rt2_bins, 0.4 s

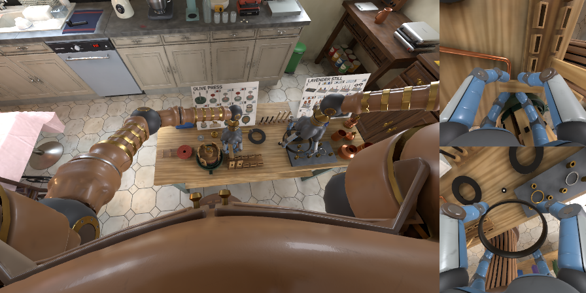R 421 -464 1022, 0 0 -100, -96 -27 0, 140, tips 0 -79 179, 79 0 179, 0 80 179, -80 0 179. L 488 -124 842, -29 5 -96, -67 -72 17, 35, tips 0 29 177, 27 4 176, -4 -26 176, -28 -5 176. Base. Camera 97 -12 1743, 42 -4 -91, -11 -99 0

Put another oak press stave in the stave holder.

0 128 128 128 128 128 128 92 128 128 128 128 128 128 128 128 128 128 128 128 125 135 188 73 124 88 229 128 128 128 127 126 127 130 127 128 128 130 128 128 128 128
